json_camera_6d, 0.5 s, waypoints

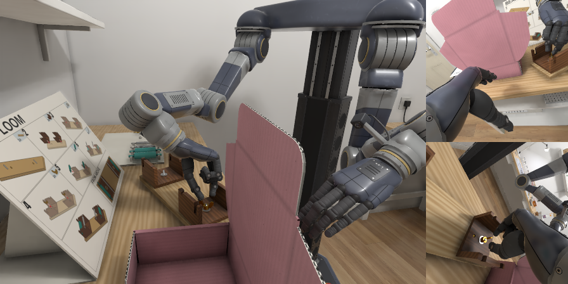R -15 118 598, 20 98 3, 87 -19 44, 6, tips 15 31 125, 16 62 125, 6 43 74, -10 40 66, -22 39 59. L 201 138 471, -38 83 41, 81 8 58, 96, tips 15 12 123, 21 -106 124, 4 -106 125, -13 -107 122, -28 -104 102. Base. Camera 391, 3 -94 -34
{"right": {"position": [-0.015, 0.118, 0.598], "rotation": [-0.441, 0.062, 0.895, 0.875, -0.193, 0.445], "gripper": 0.006, "thumb": [0.015, 0.031, 0.125], "index": [0.016, 0.062, 0.125], "middle": [0.006, 0.043, 0.074], "ring": [-0.010, 0.040, 0.066], "little": [-0.022, 0.039, 0.059]}, "left": {"position": [0.201, 0.138, 0.471], "rotation": [-0.454, -0.547, 0.704, 0.808, 0.081, 0.584], "gripper": 0.096, "thumb": [0.015, 0.012, 0.123], "index": [0.021, -0.106, 0.124], "middle": [0.004, -0.106, 0.125], "ring": [-0.013, -0.107, 0.122], "little": [-0.028, -0.104, 0.102]}, "base": [0.000, 0.000, 0.000]}

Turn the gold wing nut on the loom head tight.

{"right": {"position": [-0.015, 0.135, 0.603], "rotation": [-0.152, -0.001, 0.988, 0.975, -0.166, 0.150], "gripper": 0.006, "thumb": [0.015, 0.031, 0.125], "index": [0.015, 0.062, 0.125], "middle": [0.006, 0.043, 0.074], "ring": [-0.010, 0.040, 0.065], "little": [-0.021, 0.039, 0.059]}, "left": {"position": [0.201, 0.138, 0.470], "rotation": [-0.454, -0.547, 0.703, 0.808, 0.080, 0.583], "gripper": 0.096, "thumb": [0.015, 0.012, 0.123], "index": [0.021, -0.106, 0.124], "middle": [0.004, -0.106, 0.125], "ring": [-0.013, -0.107, 0.122], "little": [-0.028, -0.104, 0.102]}, "base": [0.000, 0.000, 0.000]}
